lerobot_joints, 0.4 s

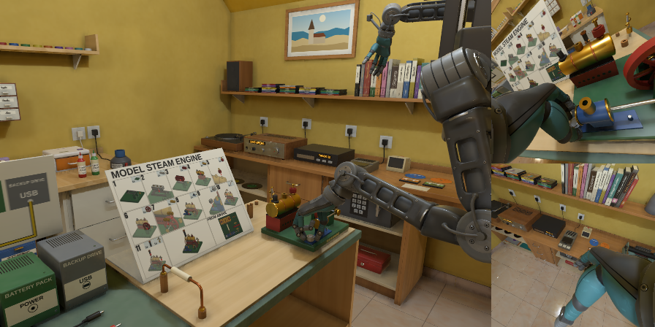R joints 2 135 11 105 -66 77 -61, 492 -417 559, 36 33 -87, 4 -94 -34, 96, tips 15 -12 123, 21 106 124, 4 106 125, -13 107 122. L joints -29 17 -10 131 -16 -72 44, 352 259 51, 0 1 -100, -92 -39 0, 24, tips 15 -27 125, 23 -66 126, 6 -66 125, -10 -40 65. Torso joints 595. Base. Camera -122 1103 503, 64 -73 -24, -75 -66 1
{"right_j1.pos": 1.6, "right_j2.pos": 135.3, "right_j3.pos": 11.4, "right_j4.pos": 104.5, "right_j5.pos": -66.1, "right_j6.pos": 77.5, "right_j7.pos": -60.8, "right_grip.pos": 100, "right_thumb_x.pos": 15.0, "right_thumb_y.pos": -11.9, "right_thumb_z.pos": 123.1, "right_index_x.pos": 21.1, "right_index_y.pos": 105.6, "right_index_z.pos": 124.2, "right_middle_x.pos": 3.9, "right_middle_y.pos": 106.2, "right_middle_z.pos": 125.3, "right_ring_x.pos": -12.5, "right_ring_y.pos": 106.7, "right_ring_z.pos": 121.6, "left_j1.pos": -28.8, "left_j2.pos": 17.1, "left_j3.pos": -10.0, "left_j4.pos": 131.0, "left_j5.pos": -15.6, "left_j6.pos": -71.9, "left_j7.pos": 43.9, "left_grip.pos": 25, "left_thumb_x.pos": 15.1, "left_thumb_y.pos": -27.1, "left_thumb_z.pos": 124.9, "left_index_x.pos": 23.3, "left_index_y.pos": -65.8, "left_index_z.pos": 125.6, "left_middle_x.pos": 6.1, "left_middle_y.pos": -65.8, "left_middle_z.pos": 125.2, "left_ring_x.pos": -9.8, "left_ring_y.pos": -40.4, "left_ring_z.pos": 65.5, "t1.pos": 594.6, "forward.pos": 0.0, "left.pos": 0.0, "turn_left.pos": 0.0}

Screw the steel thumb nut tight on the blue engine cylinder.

{"right_j1.pos": 1.6, "right_j2.pos": 135.3, "right_j3.pos": 11.4, "right_j4.pos": 104.5, "right_j5.pos": -66.1, "right_j6.pos": 77.5, "right_j7.pos": -60.8, "right_grip.pos": 100, "right_thumb_x.pos": 14.9, "right_thumb_y.pos": -11.9, "right_thumb_z.pos": 123.1, "right_index_x.pos": 21.1, "right_index_y.pos": 105.6, "right_index_z.pos": 124.3, "right_middle_x.pos": 3.9, "right_middle_y.pos": 106.2, "right_middle_z.pos": 125.3, "right_ring_x.pos": -12.6, "right_ring_y.pos": 106.7, "right_ring_z.pos": 121.6, "left_j1.pos": -28.7, "left_j2.pos": 17.1, "left_j3.pos": -10.0, "left_j4.pos": 130.9, "left_j5.pos": -15.7, "left_j6.pos": -71.9, "left_j7.pos": 43.9, "left_grip.pos": 17, "left_thumb_x.pos": 15.0, "left_thumb_y.pos": -26.6, "left_thumb_z.pos": 123.8, "left_index_x.pos": 23.4, "left_index_y.pos": -59.7, "left_index_z.pos": 125.3, "left_middle_x.pos": 6.1, "left_middle_y.pos": -57.0, "left_middle_z.pos": 125.3, "left_ring_x.pos": -9.8, "left_ring_y.pos": -40.4, "left_ring_z.pos": 65.6, "t1.pos": 594.6, "forward.pos": -0.1, "left.pos": 0.0, "turn_left.pos": 0.0}
